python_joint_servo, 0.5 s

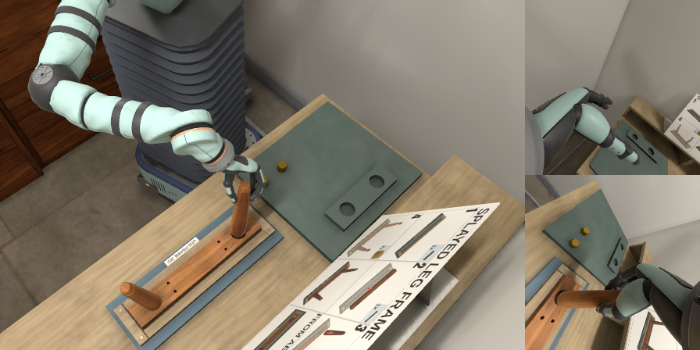R joints 28 75 -19 91 103 -70 -33, 510 -458 174, 24 -34 -91, 57 81 -16, 21, tips 15 21 105, 19 54 106, 4 53 105. L joints 117 57 -104 137 51 -80 -140, 458 23 353, 48 -79 -39, -80 -57 18, 81, tips 13 10 103, 18 -89 104, 3 -89 105. Torso joints 303. Camera 769 -854 1012, -25 46 -85, 86 51 2
right.servo_j([0.481, 1.317, -0.331, 1.581, 1.794, -1.221, -0.574])
right.gripper.move(0.021)
right.move_thumb(0.015, 0.021, 0.105)
right.move_index(0.019, 0.054, 0.106)
right.move_middle(0.004, 0.053, 0.105)
left.servo_j([2.034, 0.995, -1.816, 2.393, 0.886, -1.399, -2.444])
left.gripper.move(0.081)
left.move_thumb(0.013, 0.010, 0.103)
left.move_index(0.018, -0.089, 0.104)
left.move_middle(0.003, -0.089, 0.105)
torso.move(0.303)

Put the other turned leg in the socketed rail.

right.servo_j([0.486, 1.301, -0.344, 1.569, 1.779, -1.221, -0.577])
right.gripper.move(0.006)
right.move_thumb(0.015, 0.037, 0.101)
right.move_index(0.017, 0.044, 0.103)
right.move_middle(0.004, 0.048, 0.103)
